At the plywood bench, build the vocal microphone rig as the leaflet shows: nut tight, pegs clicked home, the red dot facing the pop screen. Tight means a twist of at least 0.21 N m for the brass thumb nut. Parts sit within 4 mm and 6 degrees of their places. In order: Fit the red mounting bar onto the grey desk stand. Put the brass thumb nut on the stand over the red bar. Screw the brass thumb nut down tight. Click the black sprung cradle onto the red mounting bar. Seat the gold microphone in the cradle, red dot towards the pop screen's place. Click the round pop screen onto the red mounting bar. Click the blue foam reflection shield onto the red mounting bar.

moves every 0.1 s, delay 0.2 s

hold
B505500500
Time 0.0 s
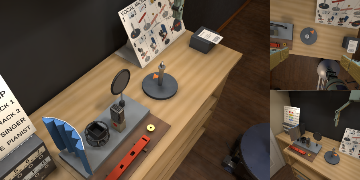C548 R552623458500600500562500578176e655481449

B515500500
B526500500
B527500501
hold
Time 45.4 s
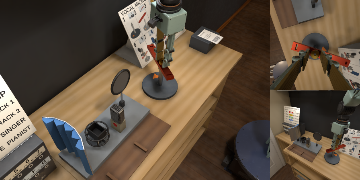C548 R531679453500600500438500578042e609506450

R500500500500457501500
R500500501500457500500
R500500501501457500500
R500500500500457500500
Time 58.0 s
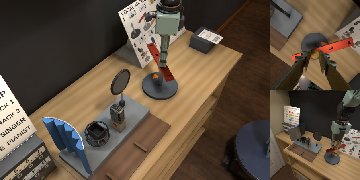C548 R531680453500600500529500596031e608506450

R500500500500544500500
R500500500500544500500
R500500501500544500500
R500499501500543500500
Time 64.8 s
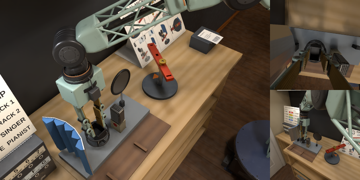C548 R466692376510599491561501579041e568575409

R500489500
R500485500
R500484500
R500486500
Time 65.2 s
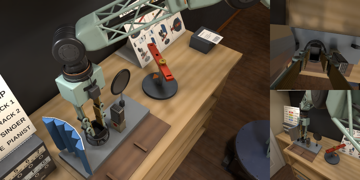C548 R466688376510599491561501579041e568573410

R500487500
R500492500
hold
hold
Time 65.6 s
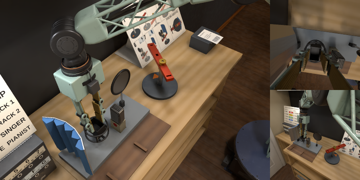C548 R466684376510599491561501579041e569571410

hold
hold
R500500500
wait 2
R500488500501501500500
R501476500501503500500
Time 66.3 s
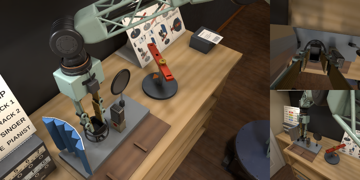C548 R466684376510599491561501579041e569571410

R505468499502511500500
R508470498502520500500
R509473497503526500500
R510475498503527501500
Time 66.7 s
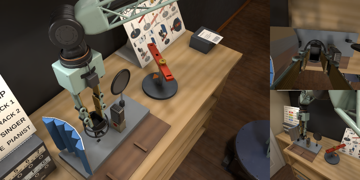C548 R468674375509599492572500569041e572563410

R510478497502528501500
R510478497502528500500
R510478497502528500500
R510479498502528500500
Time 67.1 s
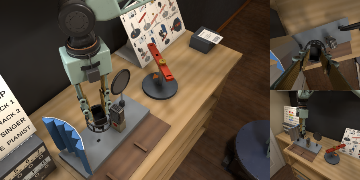C548 R472664374504600492594499535041e579550409

R511478499501528501500
R511478502501528501500
R514479508500528500500
R517478516500528500500
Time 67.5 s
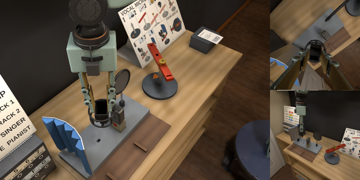C548 R476656374499600493600500496041e586538409

R523477528500528501500
R527477538500528501500
R530479547500525500500
R531482551499521499500
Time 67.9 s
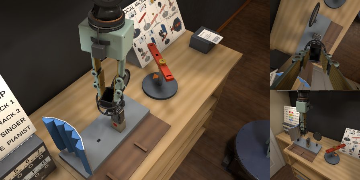C548 R485647384494600494590503456041e597522416

R531484554500518499500
R530485554500517499500
R529487554500516499500
R529488555501515499500
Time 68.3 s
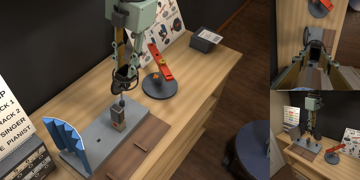C548 R497640405491599494574503433041e610506428

R530487555501514499500
R529487555500514499500
R529489556500514499500
R528492556500514499500
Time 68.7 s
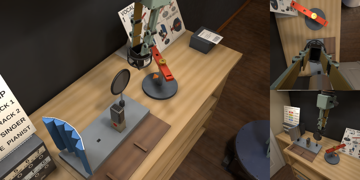C548 R509636428488599494558502419041e623495439

R527500556500513499500
R525508557500512499500
R521518555500511499500
R518526550501510499500
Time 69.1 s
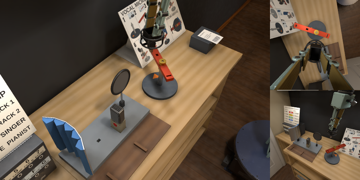C548 R521635451487599494542500409041e632489450

R513536538501507499500
R509541525501505499500
R504537512
R501526504
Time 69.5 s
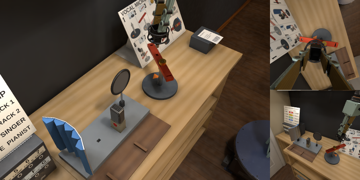C548 R527648467487599494531499405041e629491458

R500513501
R500504500
hold
hold
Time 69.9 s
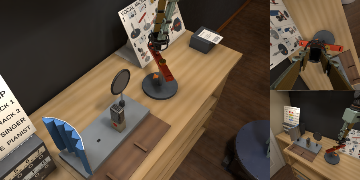C548 R527656468487599496531500405041e625494459

R499504500
R499507501
R499510501
R500509500
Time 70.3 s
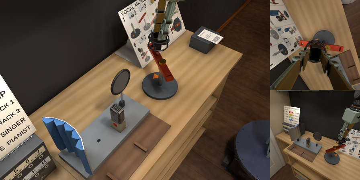C548 R527657468487599496531500405041e625494459

R500506500
hold
hold
hold
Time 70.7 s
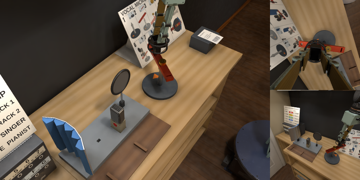C548 R527660468487599496531500405041e623495459

R500505500
R500509500
R500513500
R500511500
R500512500
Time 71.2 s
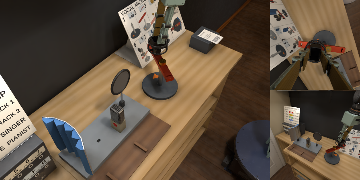C548 R527662468487599496531500405041e621497459

R500516500
R499517500
R500516500500500500500
R499516500
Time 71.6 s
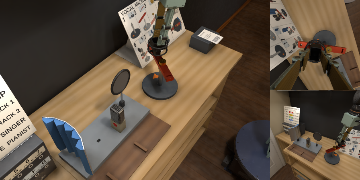C548 R527663468486599496531500405041e621497459

hold
R499515500
R499507500
R499500500
R499498500
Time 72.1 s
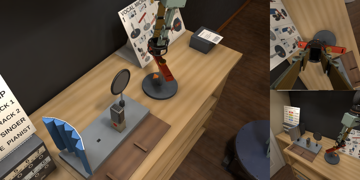C548 R527663468486599496531500405041e622496459

hold
hold
R499499500500500499517
hold
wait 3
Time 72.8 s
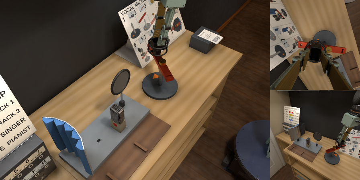C548 R527663468486599496531500405045e622496459

hold
R501493500
R502482500
R500478491500493500500
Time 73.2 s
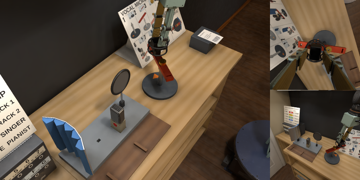C548 R527662468487599496531500405058e622496459

R495484476501481498500
R488496461502471497500
R484504453502467496500
R484508451501465496500
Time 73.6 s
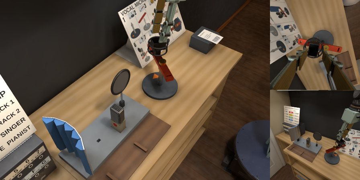C548 R526655462489599495546501411058e623495455

R483510452499465497500
R484510452498465497497
R484509452497465498500
R483509451496465498500
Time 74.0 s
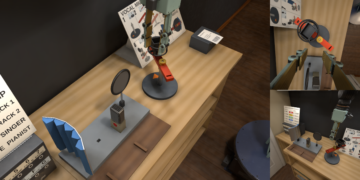C548 R519658443497600493583498444058e613502446

R484509453496466499500
R482509453495466499500
R479510454494465499500
R473509459494465499500
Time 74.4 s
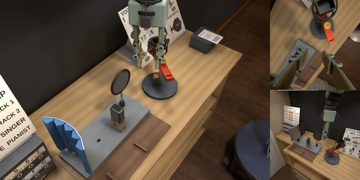C548 R512662423505599491599494491055e603511436

R468510462493466499500
R461509466492466500497
R455510470491466500500
R454512473491468501500
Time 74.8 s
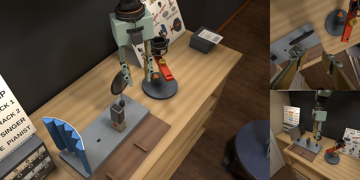C548 R501665406514598488591492540055e590527428

R457517475492471501500
R470520481493479501500
R486523489496490502500
R498518496497498502500
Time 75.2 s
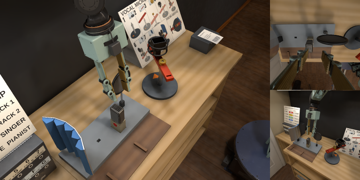C548 R484670395521597486564497576052e575551423

R501508499
hold
hold
hold
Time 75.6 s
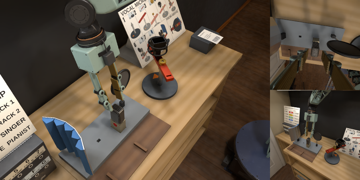C548 R482676393521597484560500580052e574553423

R502508498
R503517497501500500500
R504523496
R505522496
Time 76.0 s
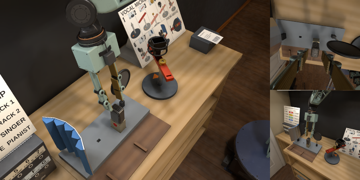C548 R483678393520597484561501579052e574554423

R505518497
R503516497
R502510499
R501504500
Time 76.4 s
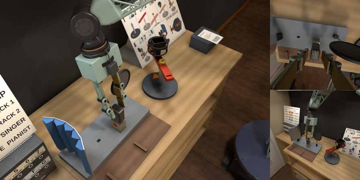C548 R484686391521597485561500580052e573556421

hold
R500500500500500500460
R500500500500500500460
R500500500500500500460
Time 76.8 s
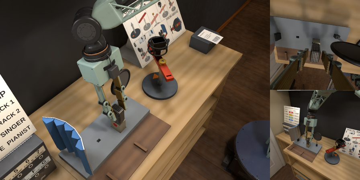C548 R485688391520597485561500580052e573556421

R500500500500500500460
R500500500500500500466
hold
R500499500
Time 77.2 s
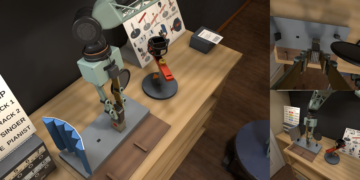C548 R485688391520597485561500580033e573556421

R500495500
R500489500
R500484500
R499483500
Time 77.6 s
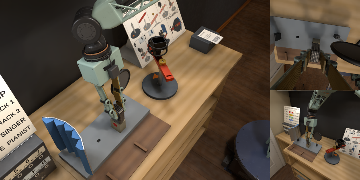C548 R485686391521597485561500580033e573555421

R499484500
R500486500
R500491500
hold
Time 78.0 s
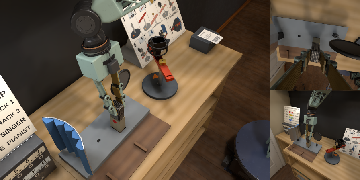C548 R484681391520597485561500580033e575552422

hold
hold
R506490503500503500500
R514480506501507501500
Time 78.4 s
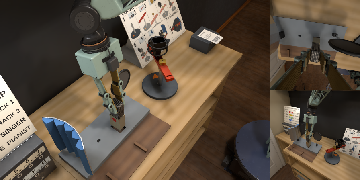C548 R484679391521597485561500580033e575552422

R526470511503513501500
R535466514504517501500
R541463516505520500500
R544461518505521500500
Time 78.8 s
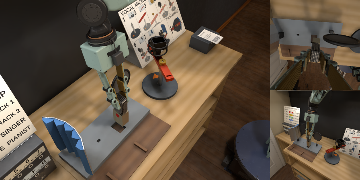C548 R492672394517597484571499571033e585535424

R544462520505522499500
R546463523504523499500
R545464527503523499500
R545466530503523499500
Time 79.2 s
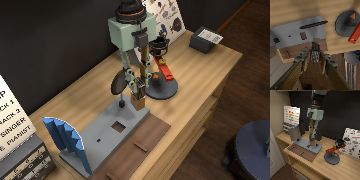C548 R509657402509599486589499545033e605510429

R544469534503524499500
R543472537503524499500
R541474541502525499500
R539475544501526500500
